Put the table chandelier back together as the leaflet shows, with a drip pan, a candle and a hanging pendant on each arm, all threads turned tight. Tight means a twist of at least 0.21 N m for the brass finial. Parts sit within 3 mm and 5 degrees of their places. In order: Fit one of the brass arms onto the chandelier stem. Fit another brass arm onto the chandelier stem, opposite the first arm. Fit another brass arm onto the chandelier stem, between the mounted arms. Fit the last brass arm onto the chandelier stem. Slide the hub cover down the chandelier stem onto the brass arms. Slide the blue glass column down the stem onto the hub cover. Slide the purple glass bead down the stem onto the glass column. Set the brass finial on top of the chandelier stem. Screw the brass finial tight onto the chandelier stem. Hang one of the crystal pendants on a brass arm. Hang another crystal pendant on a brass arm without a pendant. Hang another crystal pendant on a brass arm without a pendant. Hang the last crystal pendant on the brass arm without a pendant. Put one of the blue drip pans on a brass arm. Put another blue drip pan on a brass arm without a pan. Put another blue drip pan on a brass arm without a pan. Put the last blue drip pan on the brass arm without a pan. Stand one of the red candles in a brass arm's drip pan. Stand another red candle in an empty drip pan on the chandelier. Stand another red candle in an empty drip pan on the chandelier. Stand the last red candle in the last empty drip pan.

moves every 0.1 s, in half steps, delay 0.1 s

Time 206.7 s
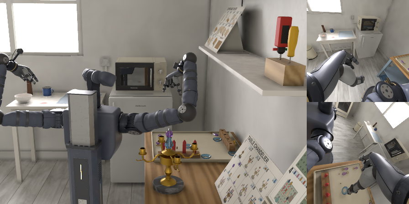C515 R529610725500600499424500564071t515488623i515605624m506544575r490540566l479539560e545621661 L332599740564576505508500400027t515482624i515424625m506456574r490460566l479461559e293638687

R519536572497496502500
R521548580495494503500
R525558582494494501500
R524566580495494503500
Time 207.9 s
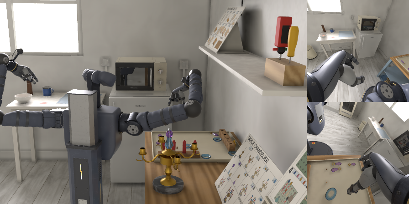C515 R539639759496599489418503558071t515488623i515605624m506544575r490540566l479539560e554622683 L332599740564577505508500400027t515482624i515424625m506456574r490460566l479461559e293638687

hold
R502500499
R509500504501502502500
R524502514502508503500
R543506524503514505500
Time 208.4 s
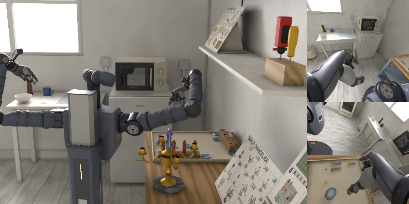C515 R540639760496599490419503558071t515488623i515605624m506544575r490540566l479539560e554623683 L332599740564577505508500400027t515482624i515424625m506456574r490460566l479461559e293638687

R562510530506520506500
R580516533508524507500
R598524533508528507500
R612532529507534505500
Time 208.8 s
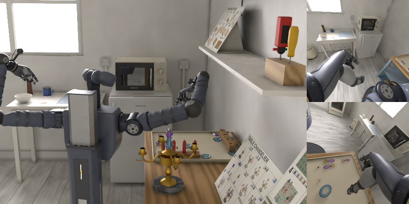C515 R556642767489599496430495571071t515488623i515605624m506544575r490540566l479539560e556624687 L332599740564576505508500400027t515482624i515424625m506456574r490460566l479461559e293638687

R625540520505538502500
R635548505505542497500
R639554491504542495500
R639558475501542493500
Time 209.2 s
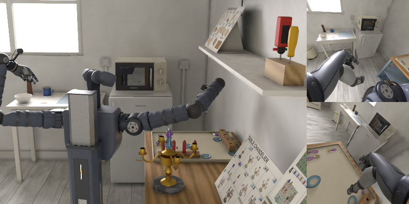C515 R580650771487599503450491586071t515488623i515605624m506544575r490540566l479539560e557627690 L332599740564576505508500400027t515482624i515424625m506456574r490460566l479461559e293638687

R633558460498542492500
R623556450497540490500
R609550442493536488500
R592542440493530488500
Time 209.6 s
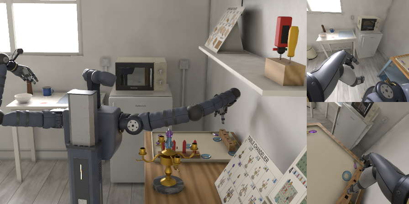C515 R609663763492600505479493598071t515488623i515605624m506544575r490540566l479539560e558631693 L332599740564576505508500400027t515482624i515424625m506456574r490460566l479461559e293638687

R574534443494524490500
R554524454492520490500
R535514469494514494500
R517506486498506497500
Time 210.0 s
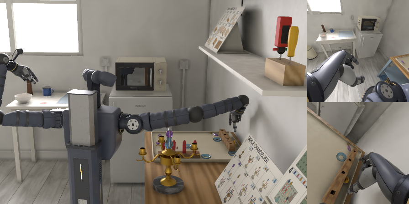C515 R626671750500600501498499600071t515488623i515605624m506544575r490540566l479539560e559633695 L332599740564577505508500400027t515482624i515424625m506456574r490460566l479461559e293638687

hold
R500500500
hold
hold
R500514500t500506502i500498501
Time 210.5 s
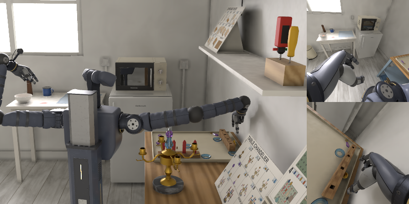C515 R628671748502600500501500600071t515488623i515605624m506544575r490540566l479539560e559633695 L332599740564577505508500400027t515482624i515424625m506456574r490460566l479461559e293638687

R500532500t500514501i500489501
R500548500t500516501i500488501
R500554500i500487500
R500546500t500510500i500488500
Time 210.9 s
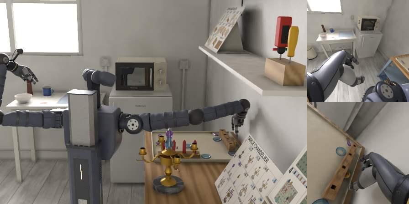C515 R628678748502600500501500600054t515500625i515595626m506544575r490540566l479539560e560637693 L332599740564577505508500400027t515482624i515424625m506456574r490460566l479461559e293638687

R498530501499500498500t500513500i500487500
R498514501t500514500i500487500
R500504500500500500500t500511500i500489500
Rt500501500i500496500m500500499
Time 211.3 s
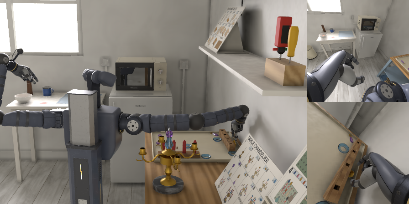C515 R628685748502600500501500600032t515515625i516579625m506544575r490540566l479539560e560642691 L332599740564577505508500400027t515482624i515424625m506456574r490460566l479461559e293638687

Rt501512498i501486498m500500497r500501498l500500498
Rt500502500i499498500m500500499r500501500l501500500
Rt501511498i501488498m500500499r500500499l500500499
R500500500t499497501i499505501m500500502r500500501l500500501
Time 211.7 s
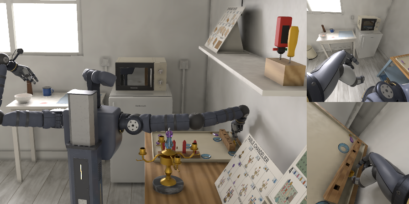C515 R628685748502600500501500600017t516524624i516569625m506544573r490541565l479539559e560642691 L332599740564577505508500400027t515482624i515424625m506456574r490460566l479461559e293638687

R500512500
R502528499t499495501r500500501
R502540499
R500542500
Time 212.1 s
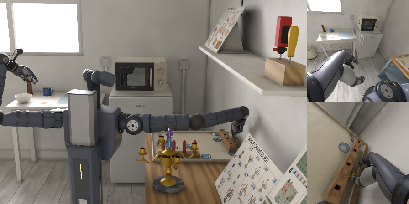C515 R628688748502600500501500600021t515522625i515572626m506544574r490540566l478539560e560643691 L332599740564577505508500400027t515482624i515424625m506456574r490460566l479461559e293638687

R500534500
R500524500
R500512500
R500504500
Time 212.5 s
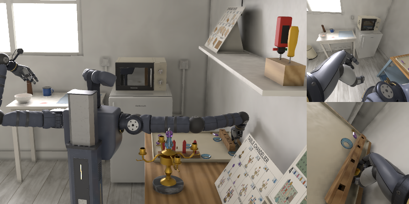C515 R628696748502600500501500600021t515521625i515572626m506544575r490540566l478539560e560647690 L332599740564577505508500400027t515482624i515424625m506456574r490460566l479461559e293638687

hold
Rt500504500i500497500
Rt500506500i500494500
Rt500506500
Rt500505500i500494500
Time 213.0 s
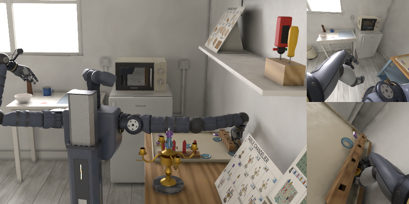C515 R628696748502600500501500600017t515524625i515570626m506544575r490540566l478539560e560647690 L332599740564577505508500400027t515482624i515424625m506456574r490460566l479461559e293638687

Rt501506498i501493498m500500499l501500499
Rt501514496i502485496m500500497r500500497l501500498
Rt502519494i503481494l501500497
Rt502520494i503482494m500500497r500500497
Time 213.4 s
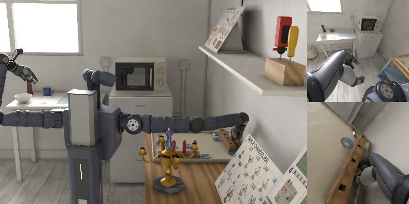C515 R628696748502600500501500600012t515528624i515566625m506544573r490540565l479539559e560647690 L332599740564577505508500400027t515482624i515424625m506456574r490460566l479461559e293638687

Rm500500497r500500497l501500497
Rt501519494m500500497r500500497
Rt501518494m500500497l501500498
Ri501483494m500500497r500500497l500500498
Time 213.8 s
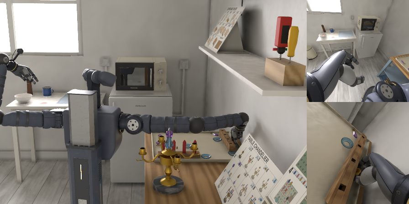C515 R628696748502600500501500600011t515529624i517565625m506544570r490540561l479539555e560647690 L332599740564577505508500400027t515482624i515424625m506456574r490460566l479461559e293638687

R500482500
R500460500t502517495m500500497r500501497l500501498
R500442500
R500434500i503483495m500500497
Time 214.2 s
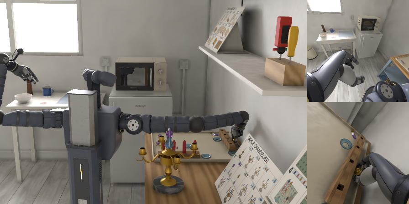C515 R629692748502600500501500600011t515529624i515566625m507544566r490540558l479539553e560645690 L332599740564577505508500400027t515482624i515424625m506456574r490460566l479461559e293638687

R498422501t502516495i503484495m500501498r499501499l500501499
R494416501m500501498
R483426503501498502500
R471444502500496500500r500501499l500501499e496488477
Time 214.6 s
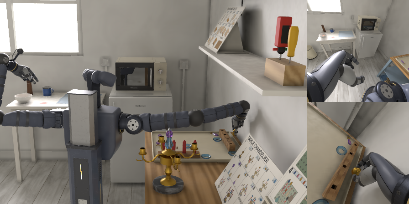C515 R628676748502600500501500600011t516529624i516566625m507545563r490541557l479541552e559637693 L332599740564577505508500400027t515482624i515424625m506456574r490460566l479461559e293638687

R466454501500496500500e494496464
R464458502500496500500e493494467
R460470502498496501500e493496467
R456486504498494501500
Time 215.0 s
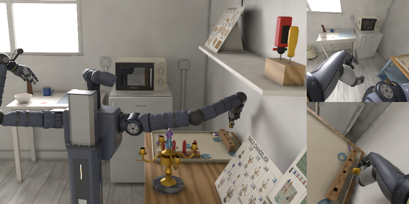C515 R622665749502600500498500600011t516529624i516566625m507545563r490542556l478542551e558634687 L332599740564577505508500400027t515482624i515424625m506456574r490460566l479461559e293638687

R455492505501494502500
R456494504503494501500
R456494504500494500500
R447492504500494500500
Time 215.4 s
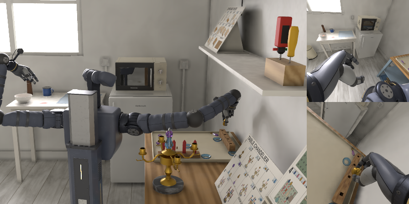C515 R612663749502600500494500600011t516529624i516566625m507545563r490542556l478542551e556634678 L332599740564577505508500400027t515482624i515424625m506456574r490460566l479461559e293638687

R417490507500490500500
R386492508501484502500
R372492509501482502500
R371490510500484500500e468474451
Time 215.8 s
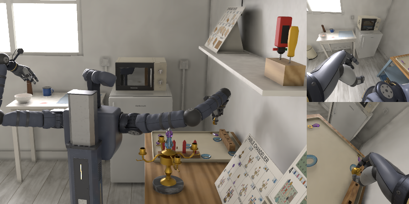C515 R590661751502600500484500599011t516529624i516566625m507545563r490542556l478542551e550628665 L332599740564577505508500400027t515482624i515424625m506456574r490460566l479461559e293638687

R371490510501484502500e471476461
R371490510501482502500e476482470
R372490512501482502500e481488478
R376490512501484502500e485488485
